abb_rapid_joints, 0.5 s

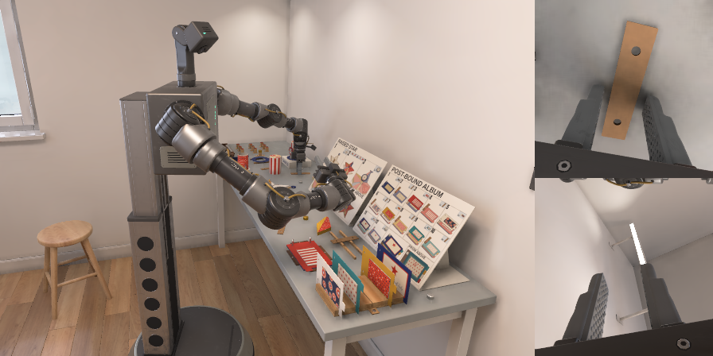R joints 51 18 -58 70 -34 59 59, 542 36 288, -23 91 35, -92 -32 24, 32. L joints 72 43 -139 18 -43 48 -81, 513 696 15, 0 0 -100, 10 -100 0, 37. Torso joints 793. Base. Camera 333 -1393 731, 0 94 -34, 100 0 1
T_ROB_R: MoveAbsJ [51.2,18.0,-58.2,70.3,-33.5,58.8,59.0], vmax, fine, tool0;
T_ROB_R: g_MoveTo 31.5;
T_ROB_L: MoveAbsJ [71.8,42.9,-139.0,18.1,-43.4,48.1,-80.9], vmax, fine, tool0;
T_ROB_L: g_MoveTo 37.1;
Set_torso [792.8];
Set_base [0.0,0.0,0.0];

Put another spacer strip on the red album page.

T_ROB_L: MoveAbsJ [71.0,42.5,-139.9,17.3,-41.8,49.1,-79.5], vmax, fine, tool0;
T_ROB_L: g_MoveTo 0.0;
